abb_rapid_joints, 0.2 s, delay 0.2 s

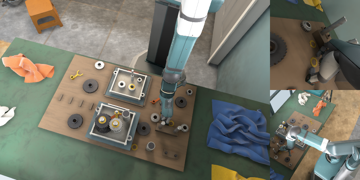R joints -14 66 103 -27 -15, 580 138 14, 6 -15 -99, 90 44 -2, 24, tips 16 20 106, 17 74 106, 6 43 74. Torso joints 781. Base. Camera 864 81 858, -38 -13 -92, -38 93 3
MoveAbsJ [-14.2,66.5,103.2,-26.7,-15.1], vmax, fine, tool0;
g_MoveTo 23.9;
Set_thumb [16.1,19.9,106.2];
Set_index [16.5,74.0,106.5];
Set_middle [6.5,43.4,74.2];
Set_torso [781.4];
Set_base [0.0,0.0,0.0];

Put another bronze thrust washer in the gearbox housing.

MoveAbsJ [-14.2,66.7,103.1,-26.7,-15.1], vmax, fine, tool0;
g_MoveTo 17.9;
Set_thumb [17.1,23.9,106.2];
Set_index [17.6,69.7,107.6];
Set_middle [6.5,43.5,73.8];
